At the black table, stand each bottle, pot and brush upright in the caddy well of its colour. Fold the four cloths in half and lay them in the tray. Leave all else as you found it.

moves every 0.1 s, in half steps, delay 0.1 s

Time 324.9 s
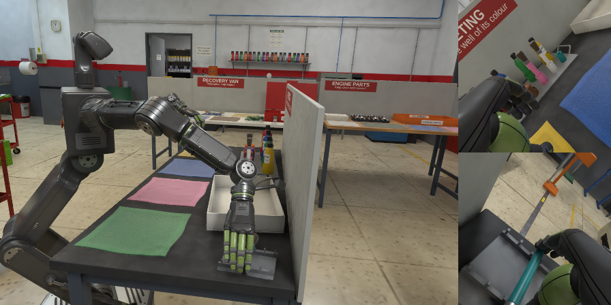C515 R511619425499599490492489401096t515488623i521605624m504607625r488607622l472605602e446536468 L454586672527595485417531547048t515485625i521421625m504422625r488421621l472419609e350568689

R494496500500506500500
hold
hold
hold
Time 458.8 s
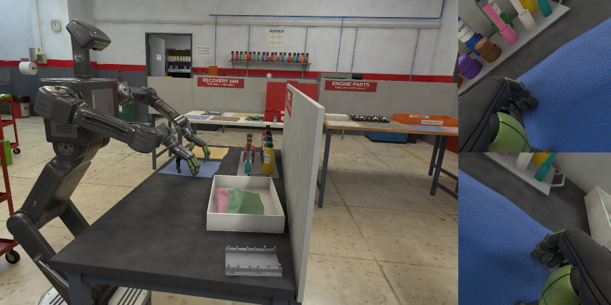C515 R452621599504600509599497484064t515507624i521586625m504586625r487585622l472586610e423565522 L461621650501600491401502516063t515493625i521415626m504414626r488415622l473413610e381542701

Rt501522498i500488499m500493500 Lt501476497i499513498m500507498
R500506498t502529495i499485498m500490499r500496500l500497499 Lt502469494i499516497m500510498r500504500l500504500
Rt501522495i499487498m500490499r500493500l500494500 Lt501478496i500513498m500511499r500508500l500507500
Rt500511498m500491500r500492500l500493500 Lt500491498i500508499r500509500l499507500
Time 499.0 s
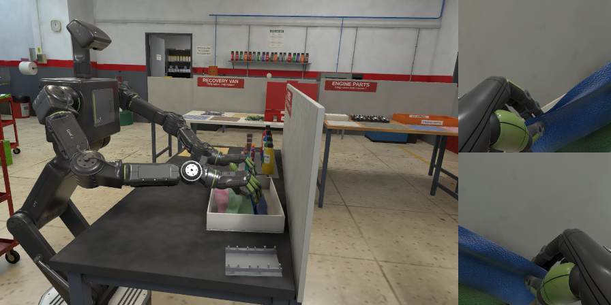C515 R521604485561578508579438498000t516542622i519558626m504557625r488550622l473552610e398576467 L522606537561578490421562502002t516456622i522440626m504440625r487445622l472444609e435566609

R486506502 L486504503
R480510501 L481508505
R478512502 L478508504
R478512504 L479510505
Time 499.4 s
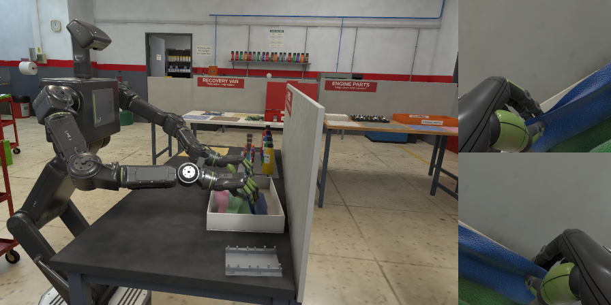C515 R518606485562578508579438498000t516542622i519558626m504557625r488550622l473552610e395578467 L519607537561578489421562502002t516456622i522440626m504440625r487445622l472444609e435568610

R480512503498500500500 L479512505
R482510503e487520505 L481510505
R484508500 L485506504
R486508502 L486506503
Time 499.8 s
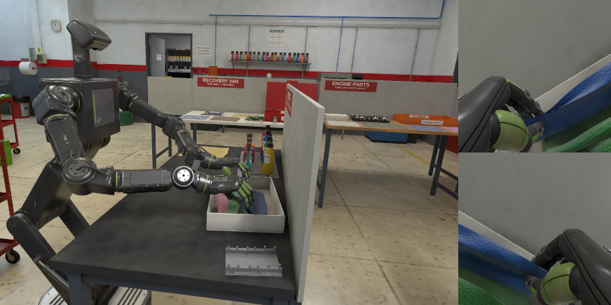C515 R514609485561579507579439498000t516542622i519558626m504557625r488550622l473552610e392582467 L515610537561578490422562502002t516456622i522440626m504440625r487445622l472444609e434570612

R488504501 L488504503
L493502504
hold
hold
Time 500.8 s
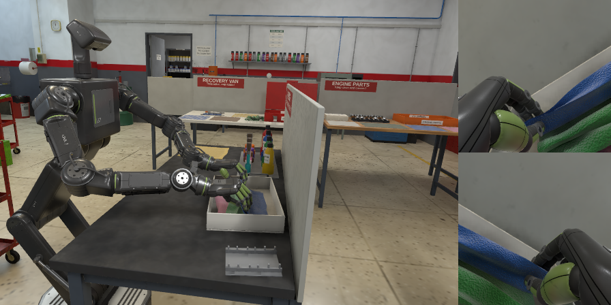C515 R514612485560580508580440498000t516542622i519558626m504557625r488550622l473552610e391583467 L513612537560580490420560502002t516456622i522440626m504440625r487445622l472444609e434571613

R504504501
R502504501499502504500 L497502503500500502500
R502502501 L497500503500500502500
R500500502500500502500 L497500503
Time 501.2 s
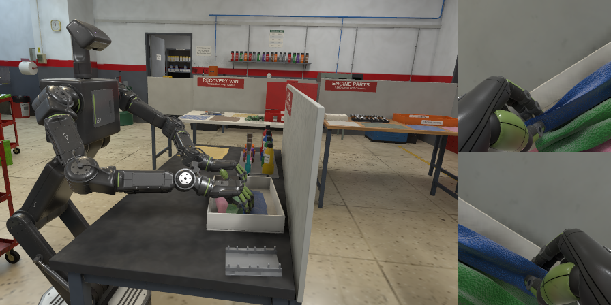C515 R515613485556582507583444498000t516542623i519558626m504557625r488550622l473552610e394581467 L512613537557581490418558502002t516456622i522440626m504440625r487445622l472444609e434572612

hold
hold
hold
R502492501 L503490503
R507484502500500498500 L507486502
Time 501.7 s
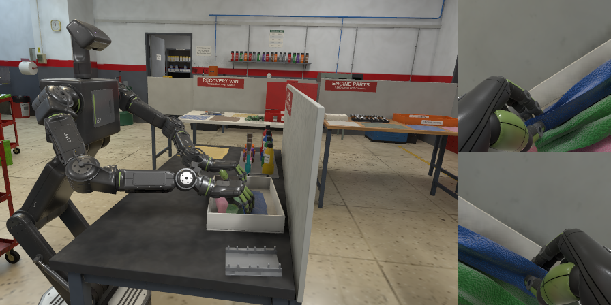C515 R515614485556583508583444498000t516542623i519558626m504557625r488550622l473552610e394580467 L512614537557582490418558502002t516456622i522440626m504440625r487445622l472444609e434572612

R511478503 L511480503
R513474503499500496500 L513478503500500498500
R513472503 L515478502
R515474502499500496500 L517478502
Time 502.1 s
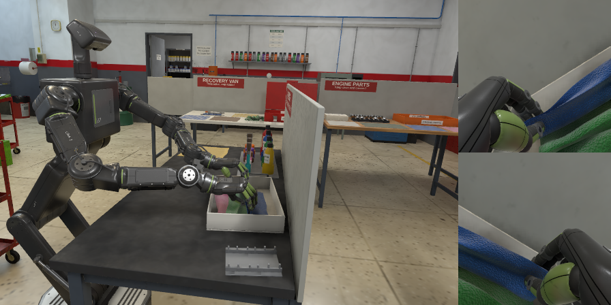C515 R518610485557582508582443498000t516542623i519558626m504557625r488550622l473552610e396579467 L514611537557581490418558502002t516456622i522440626m504440625r487445622l472444609e434570612

R519474503 L517476502500500498500
R519476503499500496500 L519476501499500496500
R521478501 L521480501
R523482502501500498500 L521482503499500496500
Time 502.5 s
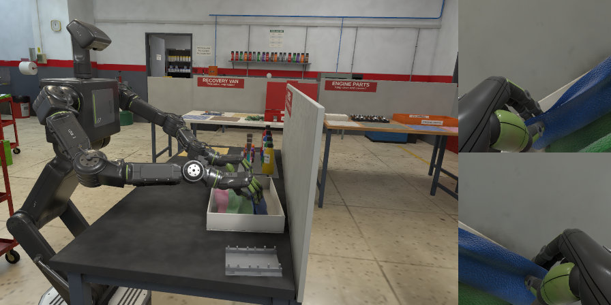C515 R522605486559580507581441498000t516542622i519558626m504557625r488550622l473552610e399576468 L519607537558581490419559502002t516456622i522440626m504440625r487445622l472444609e435568611

R523482502501500496500 L519484501
R521484501 L517486502501500496500
R519486501 L515486502
R515486502500502498500 L511488501
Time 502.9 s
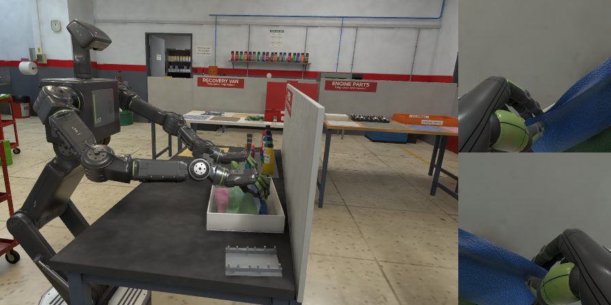C515 R528602486561579508580439499000t516542622i519558626m504557625r488550622l473552610e404572471 L523604537560579490420561502002t516456622i522440626m504440625r487445622l472444609e435566608

R511488501 L509490502
R506490500500500498500 L507492502500500498500
R502492501 L503494503
hold
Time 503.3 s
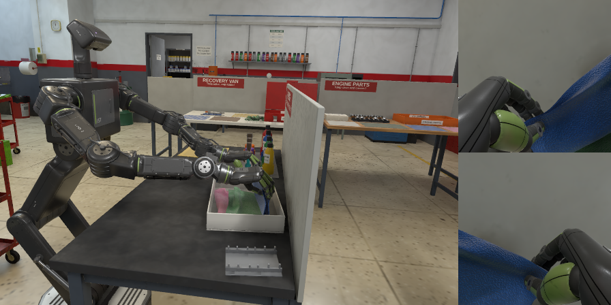C515 R531600485561579507579439498000t516542622i519558626m504557625r488550622l473552610e407569472 L526602537561579490421561502002t516456622i522440626m504440625r487445622l472444609e436565607

hold
R497498503
hold
hold
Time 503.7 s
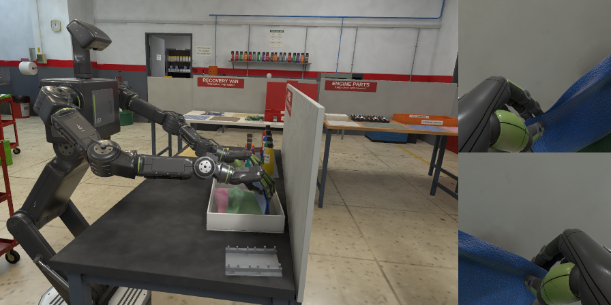C515 R531600485562578507579438498000t516542622i519558626m504557625r488550622l473552610e407569472 L526602537561579490421562502002t516456622i522440626m504440625r487445622l472444609e436565607

hold
hold
hold
R499504502 L493502504
R499512502 L488506503
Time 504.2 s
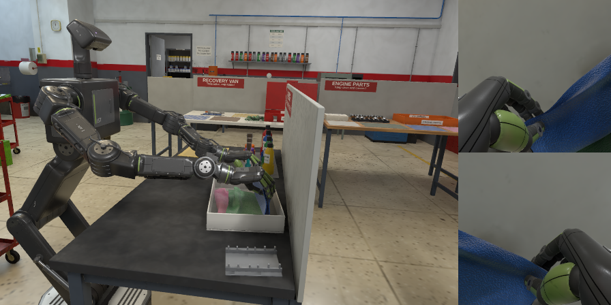C515 R531601485562578507579438498000t516542622i519558626m504557625r488550622l473552610e407569473 L526602537561579490421562502002t516456622i522440626m504440625r487445622l472444609e436565607

R493514504 L485510504
R486514502 L481512505e499504504
R480514501 L478512504
R476512502 L478510504
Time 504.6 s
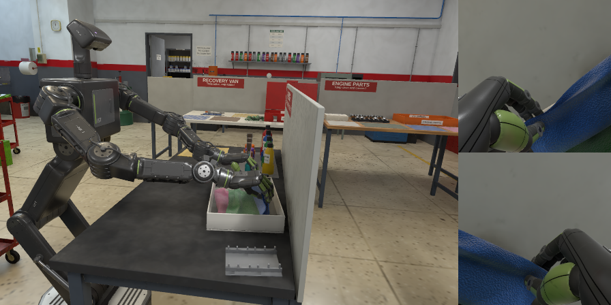C515 R529605486562578507579438498000t516542622i519558626m504557626r488550622l473552610e406572473 L523605537561578490421562502002t516456622i522440626m504440625r487445622l472444609e435567608

R474512503 L479512505
R476510504 L479510505
R476512504500500502500 L479512505499500502500
R476512502 L480512503
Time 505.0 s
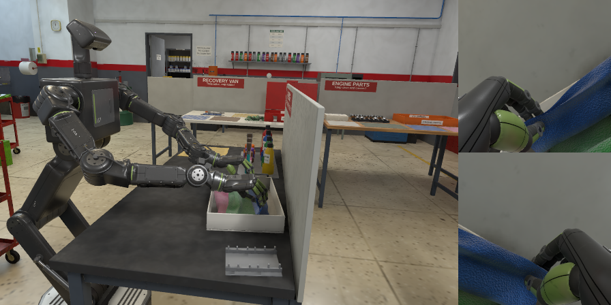C515 R525607486561579507579439498000t516542622i519558626m504557626r488550622l473552610e402576472 L519608537561579490421562502002t516456622i522440626m504440625r487445622l472444609e435568610

R476512502499500502500 L480510503500500502500
R476512502 L480510503500500502500
R478510502500500502500 L483510504
R482508503 L486508503500500502500
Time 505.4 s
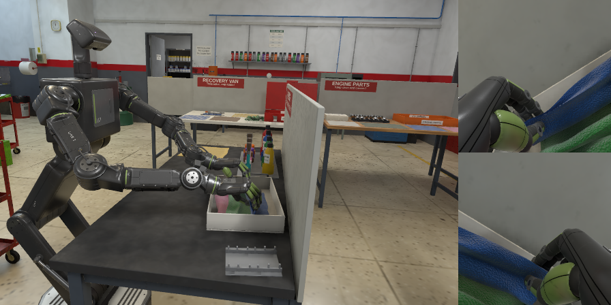C515 R520611486560580507580440499000t516542622i519558626m504557625r488550622l473552610e398579470 L515611537560580490420560502002t516456622i522440626m504440625r487445622l472444609e434571611

R484506502500500502500 L488506503500500502500
R488504503 L490504502
R492500502 L493500504
hold
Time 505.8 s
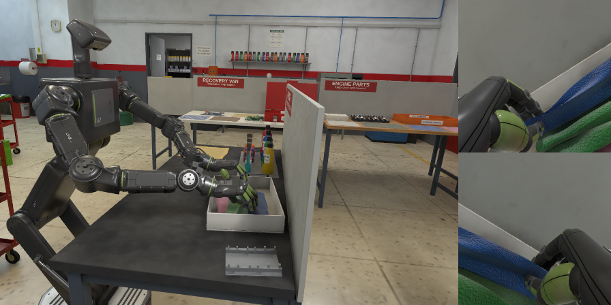C515 R518612486559580508581441498000t516542622i519558626m504557625r488550622l473552610e395581469 L513613537559580490419559502002t516456622i522440626m504440625r487445622l472444609e433572612

hold
hold
R504492501 L504492501
R511486501 L511486501
R517480502 L515482502
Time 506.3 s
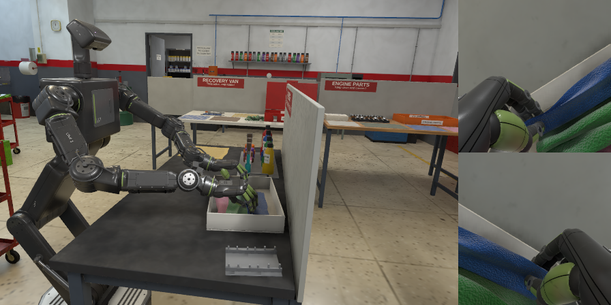C515 R518612486559580508581441498000t516542622i519558626m504557625r488550622l473552610e396581469 L514612537559580490419559502002t516456622i522440626m504440625r487445622l472444609e433572612

R519478501 L517480502
R521476501500500498500 L521478503500500498500
R521474501 L523476502
R523474502500502498500 L523478502500500498500e507480486
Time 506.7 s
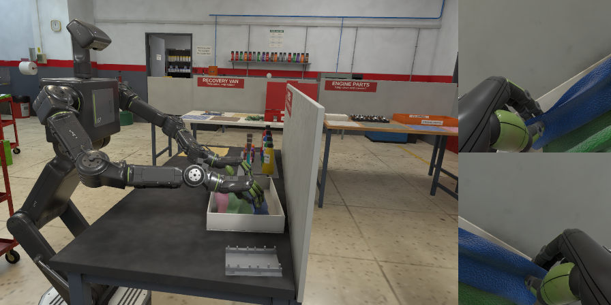C515 R523608486560580508580440498000t516542622i519558626m504557625r488550622l473552610e400577470 L518609537559580490420560502002t516456622i522440626m504440625r487445622l472444609e434570611

R525476502500502498500 L523478502
R525478502500500498500 L523480502500500498500
R525476500 L525480502
R525478502500500498500 L525482502500500498500
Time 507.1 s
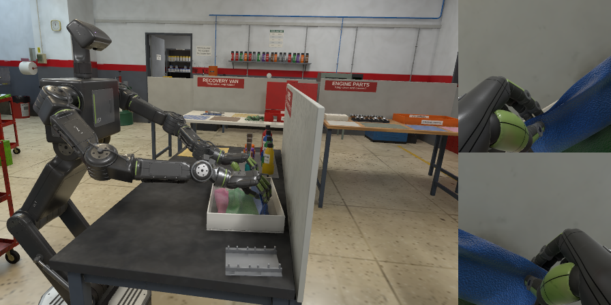C515 R530603485560579508580440498000t516542622i519558626m504557626r488550622l473552610e407570473 L525604537560579490420560502002t516456622i522440626m504440625r487445622l472444609e435565607

R523480502 L525482502
R524484504500500498500 L523484502500500498500
R521486503 L521486503
R518494506 L519492501
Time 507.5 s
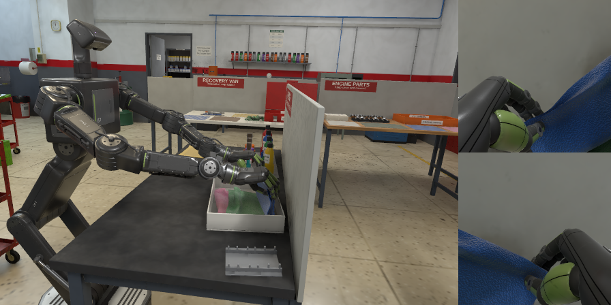C515 R535601486561579508579439499000t516542622i519558626m504557626r488550622l473552610e411565475 L530602537561579490421561502002t516456622i522440626m504440625r487445622l472444609e436563604

R515496502 L517494502
R511498501 L511496503
R508492500500502498500 L507496504
R500494502 L503496503
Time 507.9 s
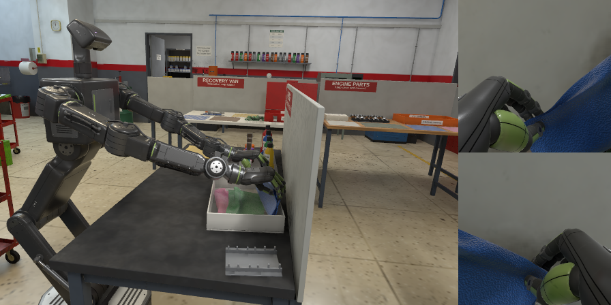C515 R540601485561579508579439499000t516542622i519558626m504557626r488550622l473552610e418556481 L534601537561579490421561502002t516456622i522440626m504440625r487445622l472444609e435562600

L499496504
hold
R492498502
hold
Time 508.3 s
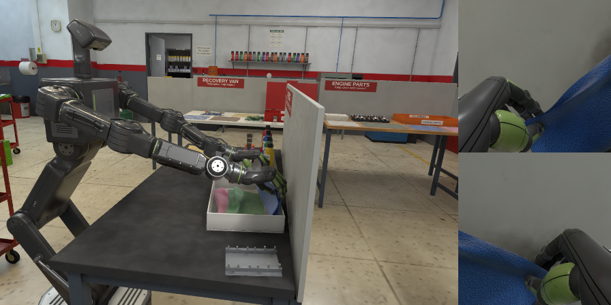C515 R540600485562578508579438498000t516542622i519558626m504557626r488550622l473552610e419555483 L534601537561579490421561502002t516456622i522440626m504440625r487445622l472444609e434561598

hold
R493496504
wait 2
R493504504 L493502504
R491510504499500502500 L489508505
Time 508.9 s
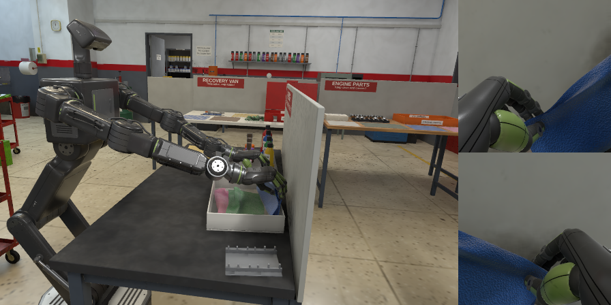C515 R540600485562578508579438498000t516542622i519558626m504557626r488550622l473552610e419555483 L534601537561579490421561502002t516456622i522440626m504440625r487445622l472444609e434561598

R489514505 L483510504500500502500
R486516503500500502500 L479510505
R479520505501500504500 L477510506499498502500
R474514505 L477512506499498502500
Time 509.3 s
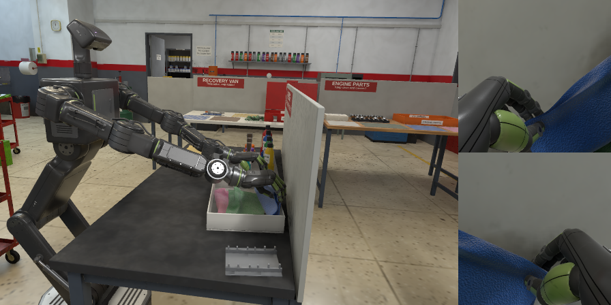C515 R540604485560579508580440498000t516542622i519558626m504557626r488550622l473552610e420555484 L532604537560579490420560502002t516456622i522440626m504440625r487445622l472444609e435563601

R472510505 L476510504500500502500
R471508501 L476510504
R471506501499500502500 L476510504500500502500
R472506503 L476512504e500502508
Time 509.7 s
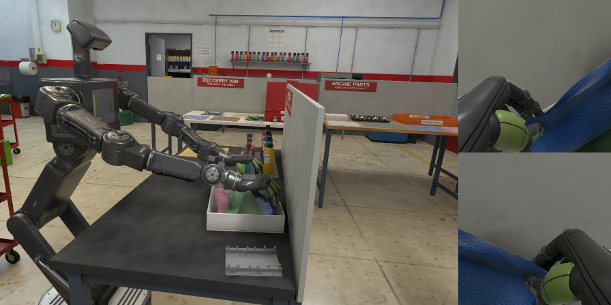C515 R535607486559580508581441498000t516542622i519558626m504557626r488550622l473552610e414564479 L527607537559580490420559502002t516456622i522440626m504440625r487445622l472444609e434566604

R474508503 L477510506e501504510
R474510503 L479510505500500502500
R476510502 L479512505
R476510502500500502500 L478510504
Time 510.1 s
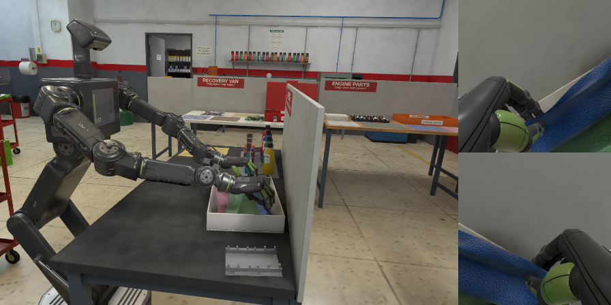C515 R531610486558581508581442498000t516542622i519558626m504557626r488550622l473552610e409570475 L523610537558581490419558502002t516456622i522440626m504440625r487445622l472444609e434568607

R478508502 L478510504
R482506501 L483508504
R484506502 L487506505
R486502502 L489504505499500502500
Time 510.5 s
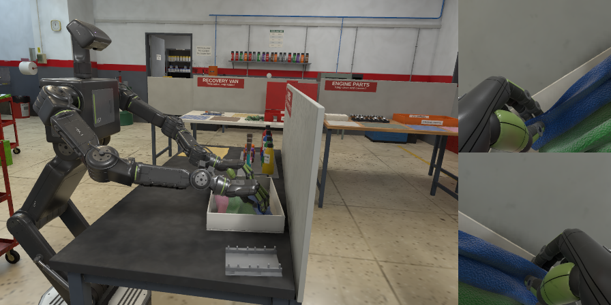C515 R527613486557581508582442498000t516542623i519558626m504557626r488550622l473552610e405574474 L519612537558581490419558502002t516456622i522440626m504440625r487445622l472444609e434570609

R490500501 L491502504
L495498503500500500500
hold
hold
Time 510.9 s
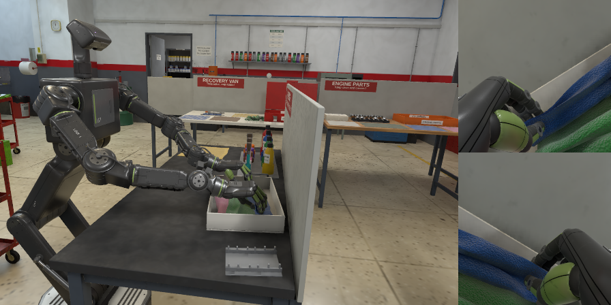C515 R525613486557581508582443498000t516542623i519558626m504557626r488550622l473552610e403576473 L517613537557582490418557502002t516456622i522440626m504440625r487445622l472444609e434571610

R490496501 L495498503
R480496503 L492496502500500498500
R474496503500502498500 L490496502499500496500
R471494501499500496500 L488496503
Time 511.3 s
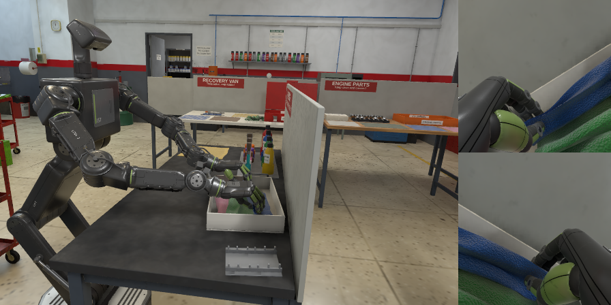C515 R523613486558581508582442498000t516542623i519558626m504557625r488550622l473552610e401578472 L517613537558581490419558502002t516456622i522440626m504440625r487445622l472444609e434571610

R474496503499500496500 L489498505500500498500
R478496502 L491498504
R480496503500500498500 L493498504500500498500
R484496502 L494496501
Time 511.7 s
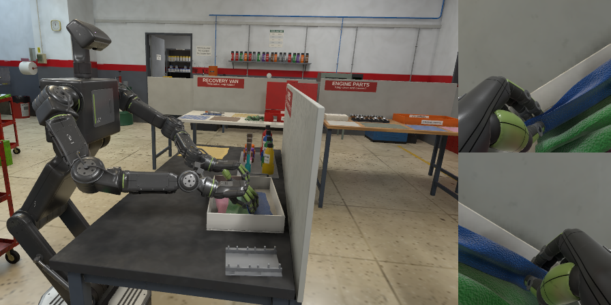C515 R518613486559580507580441498000t516542622i519558626m504557626r488550622l473552610e396582471 L515613537559580490419559502002t516456622i522440626m504440625r487445622l472444609e433572611

R490496502500500498500 L496496501501500498500
hold
hold
hold
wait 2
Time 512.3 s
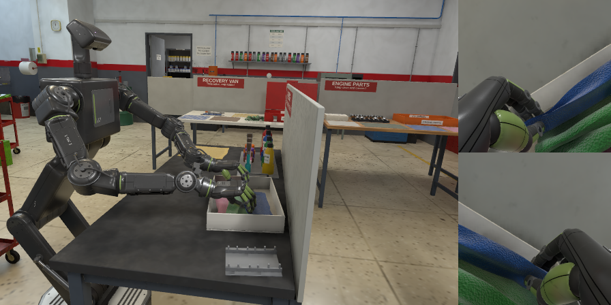C515 R517613486560580507580440498000t516542622i519558626m504557626r488550622l473552610e394584470 L514613537560580490420560502002t516456622i522440626m504440625r487445622l472444609e433572611

R497496505 L498496507
hold
R497496505
hold
hold
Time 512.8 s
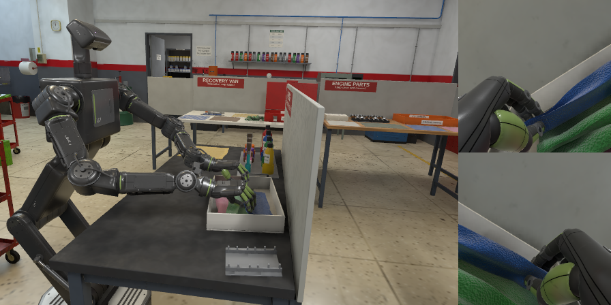C515 R517613486560580507580440498000t516542622i519558626m504557626r488550622l473552610e394584470 L514613538560580490420560502002t516456622i522440626m504440625r487445622l472444609e433572612

Rt503525488 Lm500509496
Rt502518492i501486494m501495497r500503500l499504500 Lt501484492i498514495m500506497r500498499l500497500
Rt500501499i502498498m501503499r500507500l499508500 Lt500501499i498503498m500500499r500493500l500493500
Rt499487501i502507499m500509499r500518501l500512500 Lt499514502i499495500m500495500r501493499l499489500
Rt499484502i501508499m500509500r500514500l500513500 Lt499517502i499493500m500494500r501492500l499490500
Rt499483502i501509500m500507500 Lt499517502i500493500r500493500l500493500
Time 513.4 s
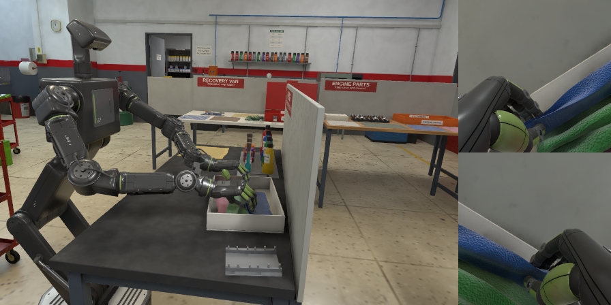C515 R517613486560580507580440498015t515533623i521563625m504564625r488564622l472563610e394584470 L514613538560580490420560502016t515467624i521436625m504436625r488438621l472435609e433572612

Rt500493501i500504500m500503500l500506500 Lt499508501i500497500
Lt500501500
Rt500501500m500499500
Rt500501500 Lm500501500
L497498503498500500500
R493496504500500502500 L492496502499500502500
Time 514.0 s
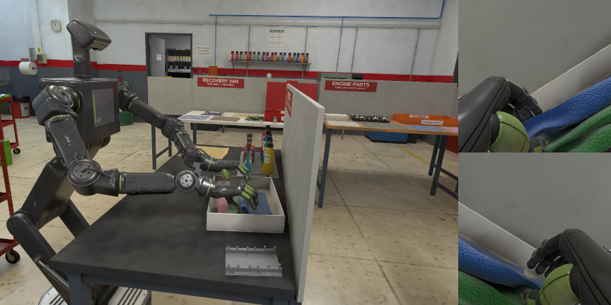C515 R517613486560580507580440498025t515526624i521567625m504566625r488566622l472569610e394584470 L514613538560580490420560502025t515473624i521433625m504433625r487433622l472431609e433572612

R486494503500500506500 L488494503499500504500
R480492503500500508500 L484492502500500506500
R478490504500500508500 L482492503500500508500
R478490504500500508500 L480490503500500508500
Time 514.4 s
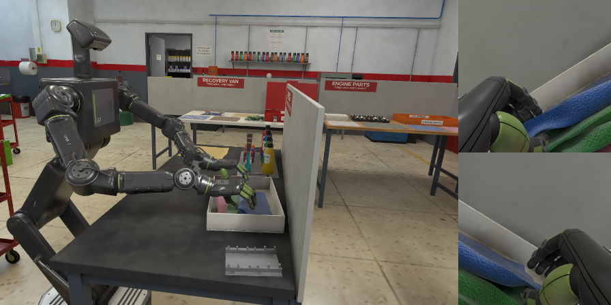C515 R514612486557582507582443498025t515527624i521567625m504566625r488566622l472569610e392583469 L512612538557581490418558502024t515473624i521433625m504434625r487433622l472431609e433572613

R478488504500500508500 L481488505500500508500e508488506
R478486504500500508500 L480486503500500508500
R478484504500500508500 L480482503501500510500
R478484504500498508500 L480482503502500510500
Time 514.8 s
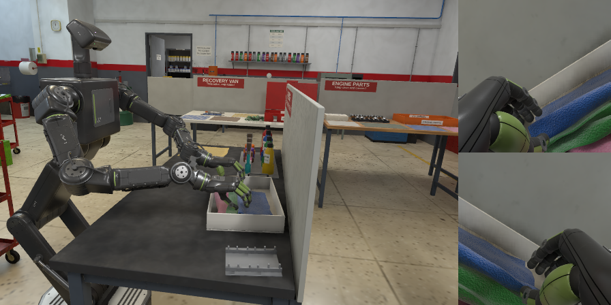C515 R510610486552585507585448498025t515527624i521567625m504566625r488566622l472569610e390582465 L508611538552585490415552502024t515473624i521433625m504434625r487433622l472431609e435570615

R478480504500498508500 L482480503502500508500
R478478504500500508500 L482480503500500508500
R480478503500500508500 L482478503500500508500
R483476504500500506500 L485476504500500506500
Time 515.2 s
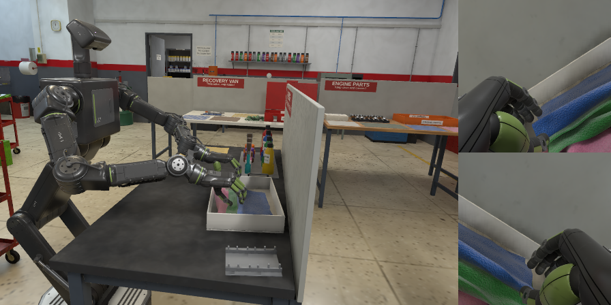C515 R505607486547588507588453498025t515527624i521567625m504566625r488566622l472569610e388579461 L504607538546588491411546502024t515473624i521433625m504434625r487433622l472431609e436569617

R485476504500500506500 L488476503499500504500
R486474503 L490474502499500504500
R490474502501500504500 L492474502
R492474502 L492476502500500502500
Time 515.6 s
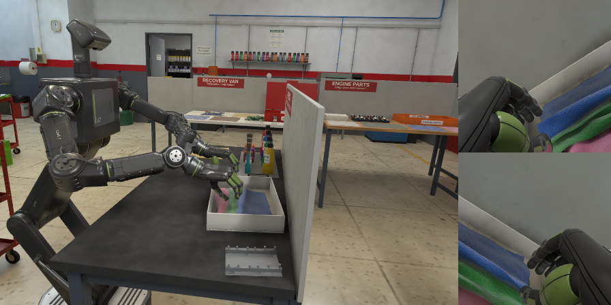C515 R502603487543590507590457498025t515527624i521567625m504566625r488566622l472569610e387576459 L502603538542590490410543502024t515473624i521433625m504434625r487433622l472431609e436567618

R493476504500498502500 L495478503500500502500
R492480502 L495480503500500502500
R494484501499500502500 L495484503500500502500
hold
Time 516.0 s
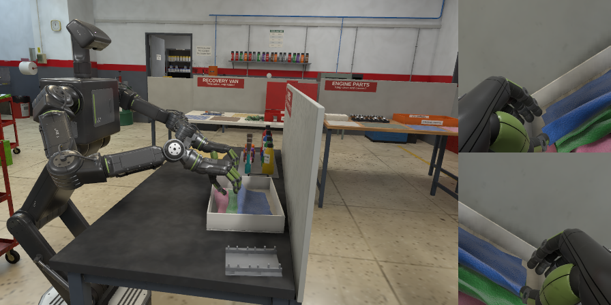C515 R501598487541591508591459498025t515527624i521567625m504566625r488566622l472569610e387574457 L501598538541591491409541502024t515473624i521433625m504434625r487433622l472431609e437565619

hold
hold
hold
Rt503502500i500503501m500501500
Rt525513498i501519501m500512503r500505501
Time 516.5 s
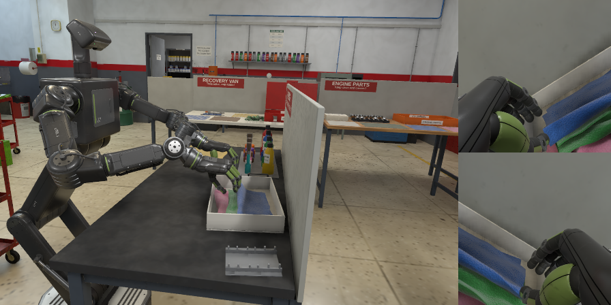C515 R501597487541591508591459498025t515527624i521567625m504566625r488566622l472569610e388573457 L501597538540591491409541502024t515473624i521433625m504434625r487433622l472431609e437565619

Rt545532486i503550493m499542504r498522503l498508500
Rt548549470i505562481m500563494r496552495l492528495
Rt525558458i505555473m500569477r496564482l489543485
Rt498551459i503529480m501548474r497555473l490543477
